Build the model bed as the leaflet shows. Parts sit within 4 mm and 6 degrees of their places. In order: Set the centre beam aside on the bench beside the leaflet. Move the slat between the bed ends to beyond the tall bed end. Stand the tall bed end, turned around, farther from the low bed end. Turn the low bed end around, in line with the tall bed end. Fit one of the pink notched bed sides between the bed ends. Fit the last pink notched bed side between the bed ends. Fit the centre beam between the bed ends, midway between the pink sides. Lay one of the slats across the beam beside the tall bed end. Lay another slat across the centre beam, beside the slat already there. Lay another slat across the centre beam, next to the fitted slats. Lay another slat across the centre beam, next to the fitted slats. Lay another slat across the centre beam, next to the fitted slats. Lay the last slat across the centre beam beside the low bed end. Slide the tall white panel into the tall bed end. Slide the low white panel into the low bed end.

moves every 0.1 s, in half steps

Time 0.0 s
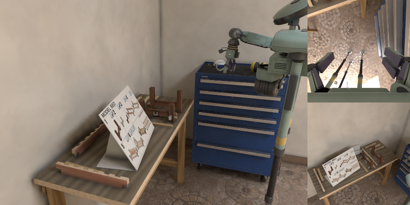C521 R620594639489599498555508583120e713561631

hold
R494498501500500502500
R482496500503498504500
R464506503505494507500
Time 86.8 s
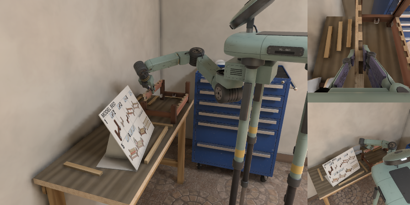C521 R492622637523575562594500465018e564566623

R502532506
R502530504503502501500
R501528502
R500530500500500500500
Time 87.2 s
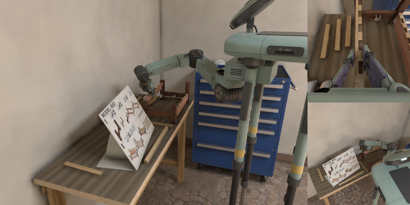C521 R492630638524574563593500464018e564569624

R499534498
R499540498
R499540498
R499536498
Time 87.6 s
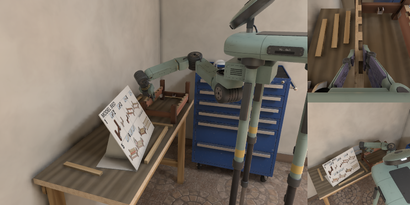C521 R492638638524574562594500465018e562573625

R500520500
hold
hold
hold
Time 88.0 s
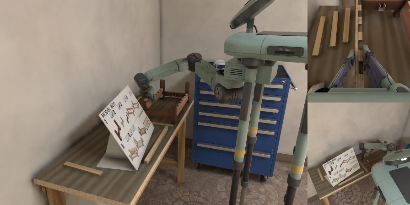C521 R492640638524574562594500465018e562574625

R499506498
R502512499
R500518500
R500518500
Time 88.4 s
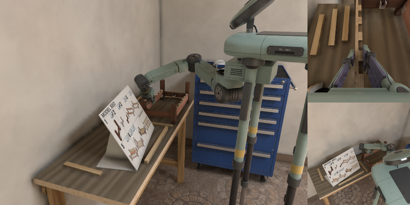C521 R492643638524575562594500465018e562575625

R500518500500500500500e497500499
R500516500e497494497
R498510501e497494497
hold
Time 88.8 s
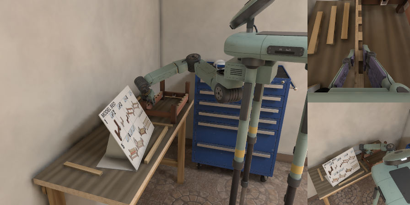C521 R492646638524575562594500465018e561575625

R500500500
hold
R500502500500500500514
hold
hold
